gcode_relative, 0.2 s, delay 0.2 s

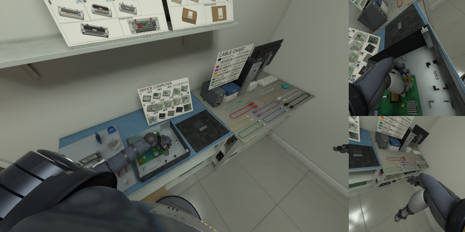R 409 -410 434, 0 0 -100, 100 0 0, 96, tips 15 -12 123, 21 106 124, 4 106 125, -13 107 122, -28 104 102. L 421 208 42, -12 5 -99, -91 39 13, 12, tips 15 -32 124, 23 -58 125, 6 -61 125, -10 -40 65, -21 -40 59. Base. Camera 121 28 787, 60 24 -76, 37 -93 0

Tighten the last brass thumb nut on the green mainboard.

T2 G91 G1 X-0.8 Y0.2 Z-0.1 A-0.1 B0.0 C-25.0 S0.0
T2 M100 (thumb) 0.1 -5.0 -2.0
T2 M100 (index) -0.3 2.3 0.3
T2 M100 (middle) -0.1 1.6 0.5
T2 M100 (ring) 0.0 0.1 -1.3
T2 M100 (little) 0.5 0.0 -1.2
